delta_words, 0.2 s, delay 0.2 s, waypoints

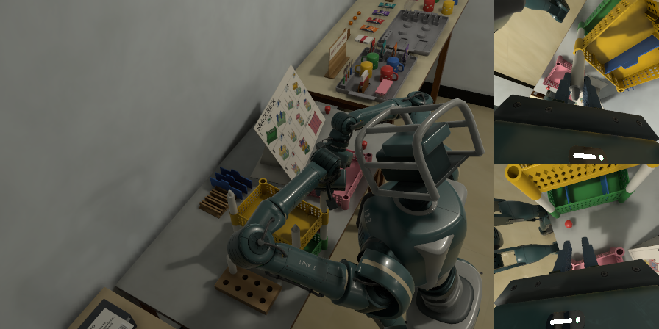R 148 1125 1037, -30 87 -39, -79 0 61, 20. L 122 997 880, 5 93 37, -99 0 13, 23. Base. Camera 1291, -7 70 71, 99 10 0

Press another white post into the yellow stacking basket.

R up 1 cw 1 L right 3 down 18 away 14 tipaway 0 close 23 B500500500
